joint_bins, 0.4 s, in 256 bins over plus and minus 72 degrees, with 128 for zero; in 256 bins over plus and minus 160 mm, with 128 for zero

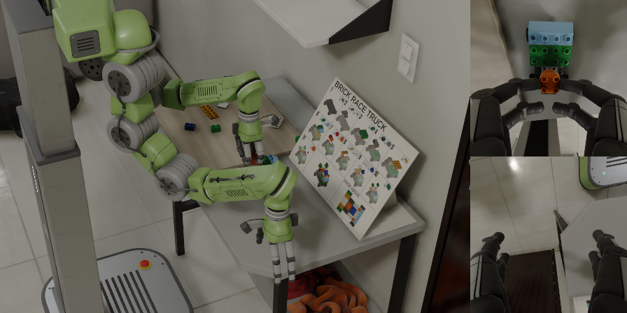R joints 55 -6 46 78 107 163 -30, 311 -530 101, 0 0 -100, 14 99 0, 126, tips 18 -74 147, 18 74 147, -18 74 147, -18 -74 147. L joints -44 5 50 55 126 140 -108, 425 -133 99, 2 -1 -100, -15 -99 0, 25, tips 19 22 130, 18 -19 131, -18 -14 129, -18 14 128. Torso joints 651. Base. Camera -322 -1700 1439, 32 72 -61, 91 -41 0

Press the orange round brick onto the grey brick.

128 128 128 128 128 128 128 255 128 128 128 128 128 128 128 128 128 128 128 128 128 128 123 130 132 122 132 21 128 128 128 128 128 128 128 128 128 128 128 128 128 128 128 128
